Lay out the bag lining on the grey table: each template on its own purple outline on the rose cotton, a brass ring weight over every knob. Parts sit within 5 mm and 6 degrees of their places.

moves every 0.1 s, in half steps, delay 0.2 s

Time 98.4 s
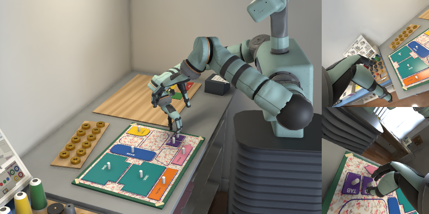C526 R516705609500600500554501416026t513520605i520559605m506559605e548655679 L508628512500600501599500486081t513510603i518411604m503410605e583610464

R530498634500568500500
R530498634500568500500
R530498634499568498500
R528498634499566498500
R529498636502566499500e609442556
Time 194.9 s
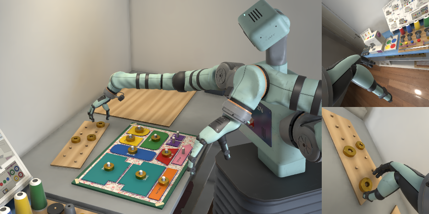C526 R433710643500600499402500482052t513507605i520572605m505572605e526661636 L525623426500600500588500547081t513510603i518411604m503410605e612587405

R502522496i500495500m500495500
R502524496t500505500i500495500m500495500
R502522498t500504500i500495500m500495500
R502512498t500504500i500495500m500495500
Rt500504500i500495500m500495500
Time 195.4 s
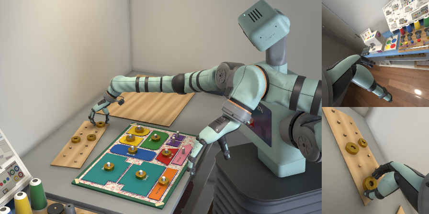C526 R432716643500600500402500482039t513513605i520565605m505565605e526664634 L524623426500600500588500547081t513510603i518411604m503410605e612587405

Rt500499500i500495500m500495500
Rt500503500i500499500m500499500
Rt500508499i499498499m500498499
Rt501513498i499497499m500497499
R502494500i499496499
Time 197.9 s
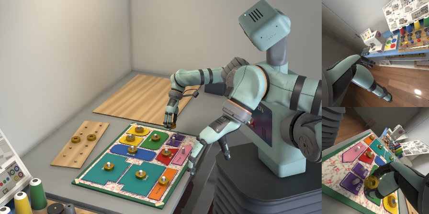C526 R516704615499600500448500415034t513515604i520561605m506561605e595655648 L525623426500600500588500547081t513510603i518411604m503410605e612587405

R510504496
R504498500500498500500
R502496500
hold
R502498500
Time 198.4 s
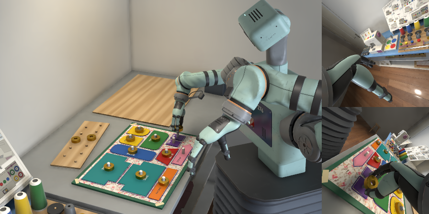C526 R521706614500600500454500411034t513515604i520561605m506561605e601655646 L524623426500600500588500547081t513510603i518411604m503410605e612587405

R500504500
R498512498e496518494
R498522500
R500528500
R502528500
R502526500
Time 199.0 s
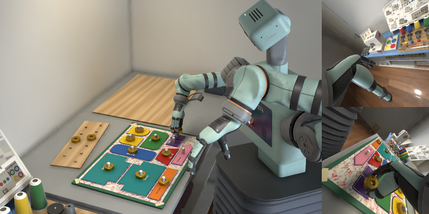C526 R520710614500600500453500411034t513515604i520561605m506561605e600659644 L525623426500600500588500547081t513510603i518411604m503410605e612587405

R502514500
hold
hold
R500500500t501506499i499497499m500497499
Rt501500500i500499500m500499500
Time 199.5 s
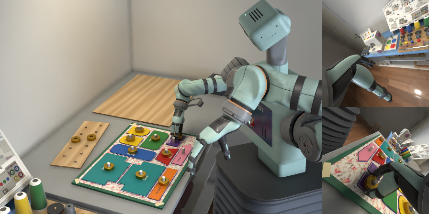C526 R520715614500600500454500411034t513515604i520561605m506561605e600662643 L525623426500600500588500547081t513510603i518411604m503410605e612587405

R502500500t500499500i500501500m500501500
Rt500499500i500502500m500502500
Rt500498500i500503500m500503500
R500496500t500498500i500503500m500503500
R502482500t500493500i500508500m500508500
R500466500t500495500
R494454500500502500500
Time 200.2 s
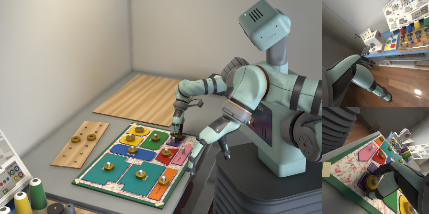C526 R520716614500600500454500411040t513511604i520564605m506564605e600662643 L525623426500600500588500547081t513510603i518411604m503410605e612587405

R482450501500506500500
R456460502500512500500
R426474501500520500500
R396486504500526500500e413514521
R378494505500530500500
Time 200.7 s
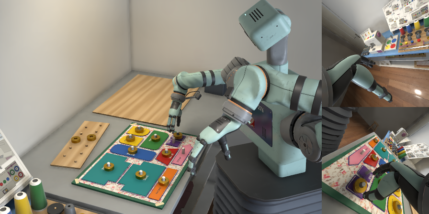C526 R515705614500600500449500414052t513507604i520571605m506571605e595656648 L525623426500600500588500547081t513510603i518411604m503410605e612587405

R370498503500534502500
R370498503500534502500
R370496505500534502500
R370496505500534502500e391508486
R370496503502534502500e391514474
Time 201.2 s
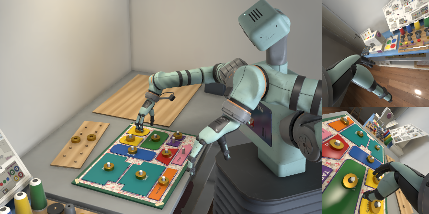C526 R482704613501600500427501431052t513507604i520571605m506571605e567658651 L524623426500600500588500547081t513510603i518411604m503410605e612587405

R370496503502534502500e391516464
R370498505502534504500e392518454
R374502503502534504500e396520444
R392512500500530502500e407522438
R414520501502522502500
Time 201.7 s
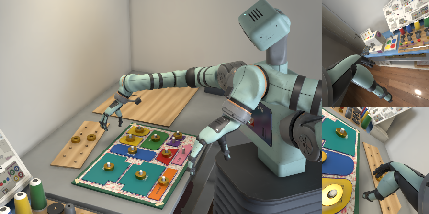C526 R443704614501600500408501460052t513507604i520571605m506571605e532661639 L524623426500600500588500547081t513510603i518411604m503410605e612587405

R448522500502514502500
R476518497502508502500
R492510498
hold
hold
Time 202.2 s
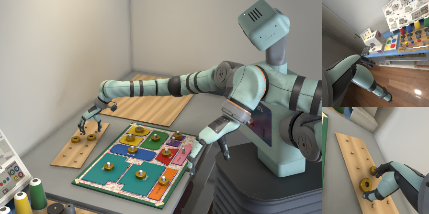C526 R426709614501600500403501475052t513507604i520571605m506571605e521664629 L524623426500600500588500547081t513510603i518411604m503410605e613587405

hold
R504510498500500502500t500506500i500495500m500495500
R504524498
R504526500i500495500m500495500
R504522500t499505500i500495500m500495500
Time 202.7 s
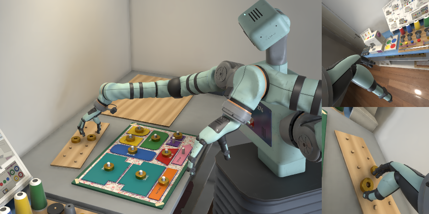C526 R426712613500600500403500475047t513509605i520569605m506569605e521665629 L524623426500600500588500547081t513510603i518411604m503410605e613587405

R502512500i500495500m500495500
Rt500504500i500495500m500495500
Rt500499500i500495500m500495500
Rt500502500i499499500m499500500
Rt501507499i499498500m500499500
Rt501513498i499497499m500498499
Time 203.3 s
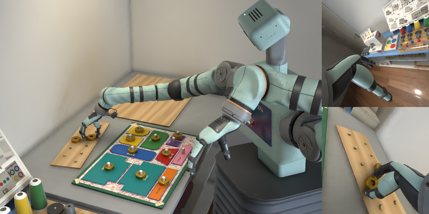C526 R426716613500600500403500475036t513513605i521562605m506562605e521667627 L524623426500600500588500547081t513510603i518411604m503410605e613587405

R502494500m500496499
R502482500t501512498i500494499m500494498
R504466498
R510450498500496500500t500511498
R520442497500490500500
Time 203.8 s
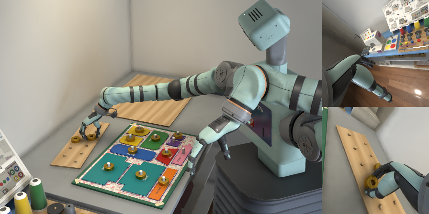C526 R426715613500600500403500475034t513516604i520563605m505562605e521667628 L524623426500600500588500547081t513510603i518411604m503410605e612587405

R546452492500476500500
R576468487500460500500
R601482484498446500500
R619494481498438498500
R625498479500434498500e575500535
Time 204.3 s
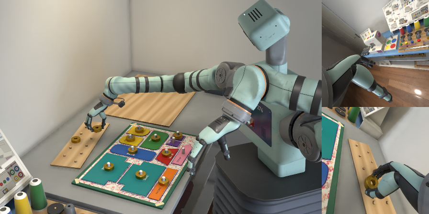C526 R436704612499600501409500459034t512515604i521562605m506562605e528662636 L524623426500600500588500547081t513510603i518411604m503410605e612587405

R627496477500430498500
R627496477498430498500
R627496479498430498500
R627498479498430498500
R627498477500432498500
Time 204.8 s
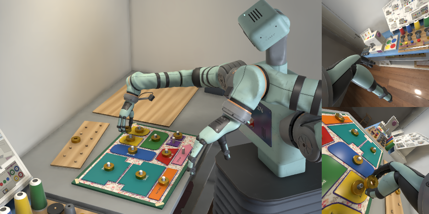C526 R469703608499600500450500414034t512515604i521562605m506562605e549660647 L524623426500600500588500547081t513510603i518411604m503410605e612587405

R627498477500432498500
R623500479500434496500
R607504482498442496500e542492504
R586506487498452498500
R556508492500470498500t502511498
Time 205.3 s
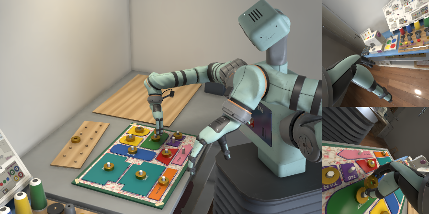C526 R505704603499600500516501401034t512516604i521562605m506561605e567656651 L525623426500600500588500547081t513510603i518411604m503410605e612587405

R530508495500486498500
hold
R504498498500498498500
hold
hold
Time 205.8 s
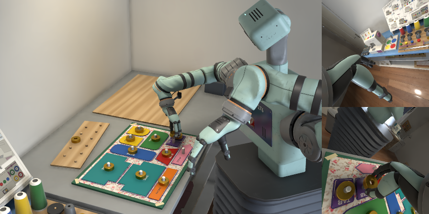C526 R516706602500600500534500406033t513516604i521562605m506561605e571656652 L524623426500600500588500547081t513510603i518411604m503410605e612587405

R498500500
R496504500500500502500
R496508500
R500512500
R502520500
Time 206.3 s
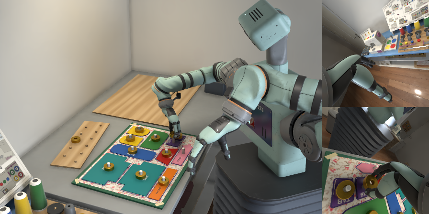C526 R515707601500600500535500406033t513516604i521562605m506561605e570657651 L525623426500600500588500547081t513510603i518411604m503410605e612587405

R502524500
R502524498
R502522500
R502510500
hold
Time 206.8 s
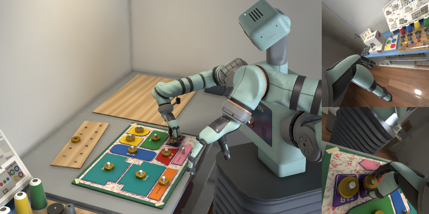C526 R515713601500600500535500406033t513516604i521562605m506561605e570661650 L524623426500600500588500547081t513510603i518411604m503410605e612587405

hold
R502500500t501508499i499495499m500497500
Rt500503500i500498500m500499500
R500500500t500499500i500501500m500501500
Rt500499500i500502500m500501500
R502500500t500498500i500502500m500502500
R502496500t500498500i500503500m500503500
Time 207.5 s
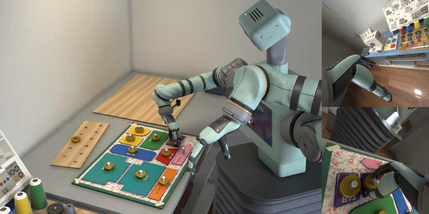C526 R515715601500600500535500406035t513514605i521563605m506562605e570662649 L525623426500600500588500547081t513510603i518411604m503410605e612587405

R502484500t500494500i500507500m500506500
R500468500t500494500i500508500m500508500
R496456500500504500500i499505500
R484452501500510500500e492480508
R458462506500524500500
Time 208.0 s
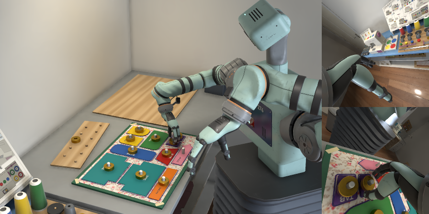C526 R514711601500600500534500406049t513508604i521571605m506569605e570660650 L524623426500600500588500547081t513510603i518411604m503410605e612587405

R428474509500540500500
R400488512500554500500
R382496513500564502500
R376496513500570502500
R376496515500570502500e441520482
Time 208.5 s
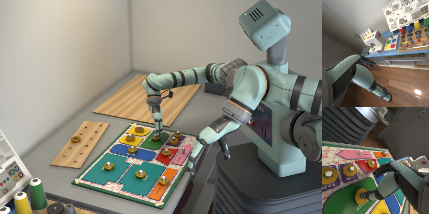C526 R492704603501600500494500400051t513507604i520572605m506571605e559658650 L524623426500600500588500547081t513510603i518411604m503410605e612587405

R376496515500570502500e437520478
R374496513502570504500e433514477
R372498513502572504500
R374498513502572502500
R374496513502570502500
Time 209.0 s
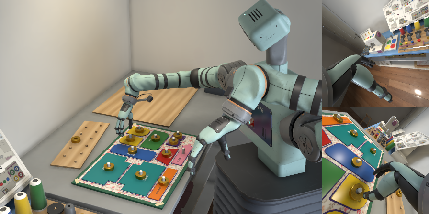C526 R461704606501600500439501421051t513507604i520572605m506571605e545661645 L524623426500600500588500547081t513510603i518411604m503410605e612587405

R374496513502570504500
R374498513502570504500
R378500513502568504500
R394510510502560504500
R418520507502548502500
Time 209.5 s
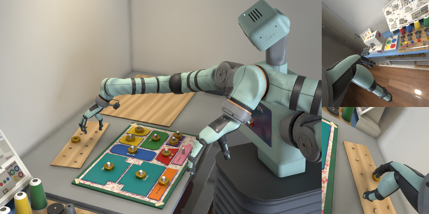C526 R426704608501600500403501475052t513507604i520572605m506571605e522662632 L524623426500600500588500547081t513510603i518411604m503410605e612587405

R450522504502530502500
R476518501504514502500
R492510500504506502500
hold
hold
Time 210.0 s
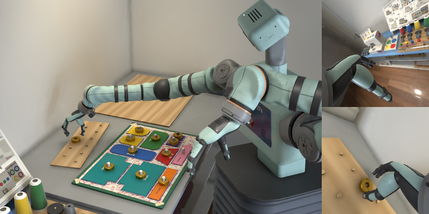C526 R409710609501600500400501506052t513507604i520572605m506571605e506661614 L524623426500600500588500547081t513510603i518411604m503410605e612587405

hold
R504510500500500502500t500504500i500498500m500497500
R506522500498500502500t500506500i500495500m500495500
R506526500
R504522500t500505500i500495500m500495500
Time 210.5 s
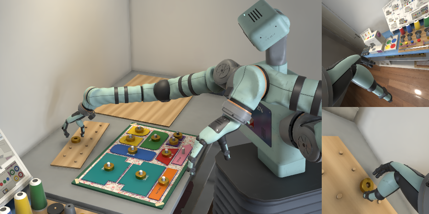C526 R410712609500600500400500506049t513509605i520571605m506570605e506662614 L524623426500600500588500547081t513510603i518411604m503410605e613587405

Rt500504500i500495500m500495500
R502500498t500504500i500495500m500495500
Rt500504500i500495500m500495500
Rt500501500i500499500m499500500
Rt500505499i500498499m500499499
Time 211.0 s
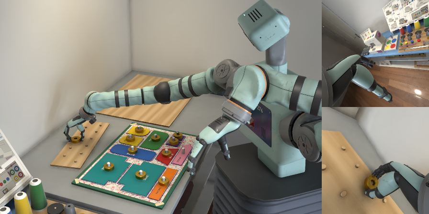C526 R410716609500600500400500506036t513514605i520563606m506563605e506664612 L524623426500600500588500547081t513510603i518411604m503410605e613587405

Rt501509498i500496499m500497499
R504494500t501511498i499495499m500495499
R504482500
R504466500t501510498i499494499m500495499
R508450498500496500500m500495499
R520442495500490500500
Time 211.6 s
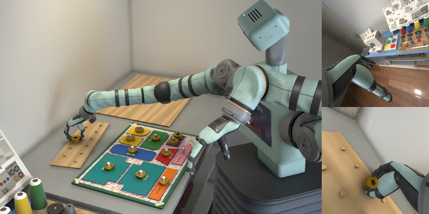C526 R410714609500600500400500506034t513516604i520563605m505562605e507664613 L524623426500600500588500547081t513510603i518411604m503410605e612587405

R546452488500478500500t500510499
R571466481500466500500
R597482474500452500500
R615492467500442500500
R625496465498438498500e584502559
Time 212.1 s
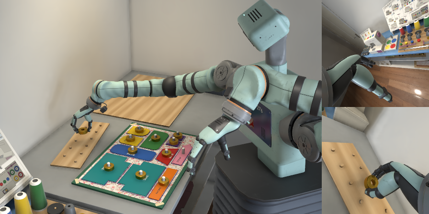C526 R422704607499600501401499486034t513516604i520563605m505562605e515662625 L524623426500600500588500547081t513510603i518411604m503410605e613587405

R625496465498438498500
R625498465500438498500
R625498463500438498500
R625498463498436498500
R625498465498436496500e561496522
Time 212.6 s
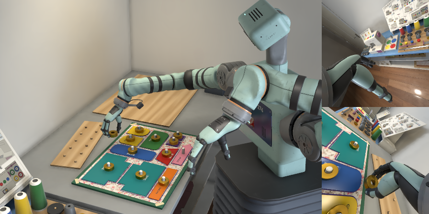C526 R458703597499600501428500430034t513516605i520563605m505562605e541660644 L524623426500600500588499547081t513510603i518411604m503410605e612587405

R623498465500438496500
R623496465500438498500
R625496465498438498500
R625498465498438498500
R623498465500438498500e538494507
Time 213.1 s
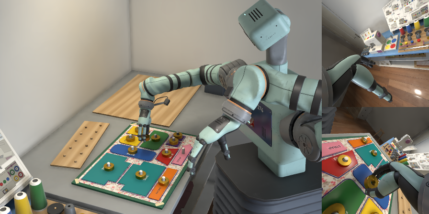C526 R488703590499600501473500404034t513516605i520563605m505562605e554659649 L524623426500600500588500547081t513510603i518411604m503410605e612587405

R619498467500440498500
R603502470498446498500
R583508477498458498500
R553508486500474498500
R528506493500486498500
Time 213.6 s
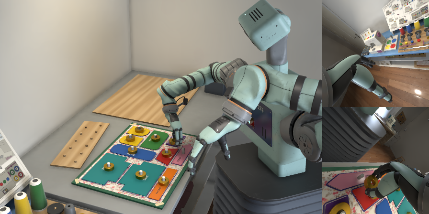C526 R519704582499600500526500403034t513516605i520563605m505562605e565657651 L525623426500600500588500547081t513510603i518411604m503410605e612587405

R512504496
R504500498
hold
hold
hold
hold
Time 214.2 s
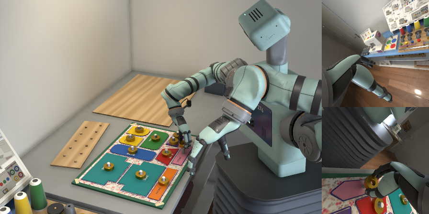C526 R524706581500600500534500406034t513516605i520563605m505562605e566657651 L524623426500600500588500547081t513510603i518411604m503410605e612587405

R502498502
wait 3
R500502498
R500510496
R500520498
R500526500
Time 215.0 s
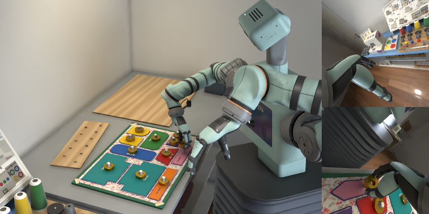C526 R524707581500600500534500406034t513516605i520563605m505562605e566657651 L525623426500600500588500547081t513510603i518411604m503410605e612587405

R502528500
R502526500
R502514500
R502502500
hold
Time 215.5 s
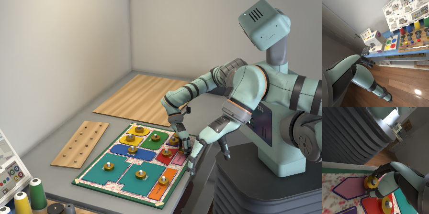C526 R524714581500600500534500406034t513516605i520563605m505562605e567662649 L524623426500600500588500547081t513510603i518411604m503410605e612587405

hold
R502498500502500498500t500505499i500497500m500497499
Rt500501500i500499500m500499500
R502500500t500499500i500501500m500501500
Rt500499500i500502500m500502500
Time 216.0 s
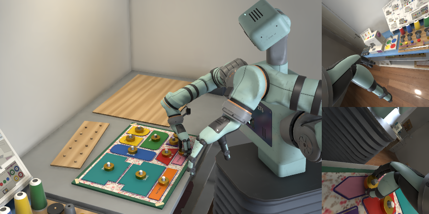C526 R524715581500600500534500406034t513515605i520563605m505562605e567662649 L525623426500600500588500547081t513510603i518411604m503410605e612587405

Rt500498500i500503500m500503500
R502496500t500497500i500503500m500504500
R502476500t500491500i500507500m500509500e498492504
R500448502t500493500e494474510
R494422504500504500500t500496500m500505500
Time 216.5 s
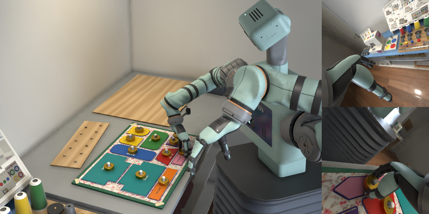C526 R524713581501600501534500406044t513511605i520567605m505567605e566661649 L524623426500600500588500547081t513510603i518411604m503410605e612587405

R486404507500510500500m500501500
R467406515498522500500
R441422524498536500500
R417452535500550500500
R402478542500560500500
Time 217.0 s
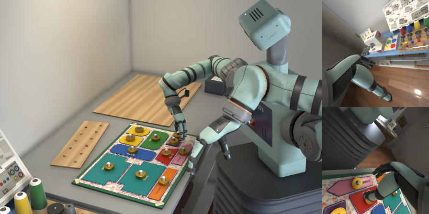C526 R518693583500600500523500403052t512507605i520571605m505572605e564649653 L525623426500600500588500547081t513510603i518411604m503410605e612587405

R396492546500564500500e480506497
R396496546500564502500
R396496546500566502500
R400496546500564502500
R411498539502554504500
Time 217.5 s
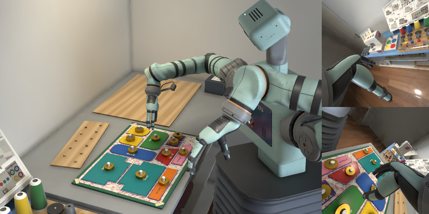C526 R491689594502600500468500405052t512507605i520572605m505572605e559647653 L524623426500600500588500547081t513510603i518411604m503410605e612587405

R429498531502544504500
R457496520500528502500
R478496511500514502500
hold
hold
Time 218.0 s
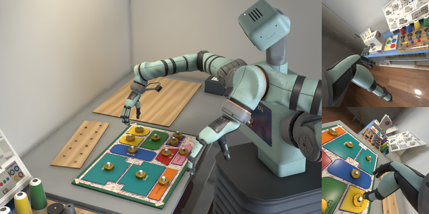C526 R472689601501600499434500425052t513507605i520572605m505572605e551644652 L524623426500600500588500547081t513510603i518411604m503410605e612587405

hold
hold
R502496500500502500500
hold
hold
R502498500
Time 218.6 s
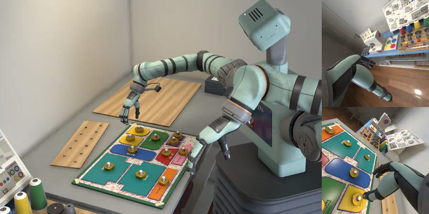C526 R471689601501600500432500426052t513507605i520572605m505572605e550643652 L524623426500600500588500547081t513510603i518411604m503410605e612587405

hold
hold
hold
hold
hold
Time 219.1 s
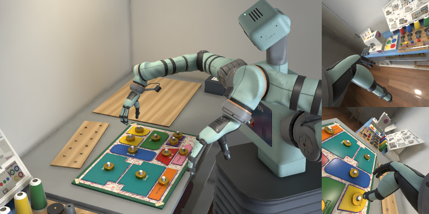C526 R471689602501600500432500426052t513507605i520572605m505572605e550643652 L524623426500600500588500547081t513510603i518411604m503410605e612587405

hold
hold
hold
hold
hold
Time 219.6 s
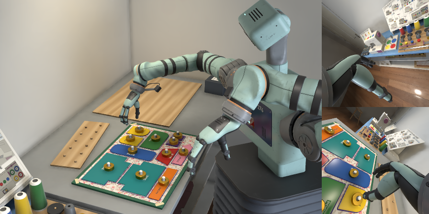C526 R471689602501600500432500426052t513507605i520572605m505572605e550643652 L524623426500600500588500547081t513510603i518411604m503410605e612587405

done
